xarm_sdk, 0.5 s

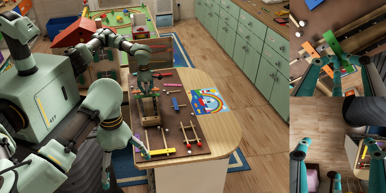R 427 -148 299, 0 0 -100, 0 100 0, 142, tips 0 -82 147, 71 41 147, -71 41 147. L 257 487 74, 1 -2 -100, 45 -89 2, 8, tips 0 21 147, 6 -5 145, -4 -5 145. Base. Camera 701 -541 863, -33 74 -59, 93 35 -7
right.set_servo_cartesian([427.2, -147.8, 298.5, -179.9, -0.1, -180.0])
right.set_gripper_position(850)
right.move_thumb(0.0, -81.8, 146.7)
right.move_index(70.7, 40.8, 146.7)
right.move_middle(-70.7, 40.8, 146.7)
left.set_servo_cartesian([256.9, 486.9, 74.0, 178.9, 0.0, 26.6])
left.set_gripper_position(46)
left.move_thumb(0.0, 21.0, 146.6)
left.move_index(6.3, -5.1, 144.6)
left.move_middle(-4.0, -4.9, 145.4)
base.move(0.0, 0.0, 0.0)

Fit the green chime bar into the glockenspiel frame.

right.set_servo_cartesian([427.3, -147.9, 298.4, -180.0, -0.1, -180.0])
left.set_servo_cartesian([256.5, 487.3, 60.9, 178.9, 0.0, 26.6])
left.set_gripper_position(56)
left.move_thumb(0.0, -0.7, 134.8)
left.move_index(-14.5, 8.2, 127.7)
left.move_middle(18.0, 10.4, 126.4)
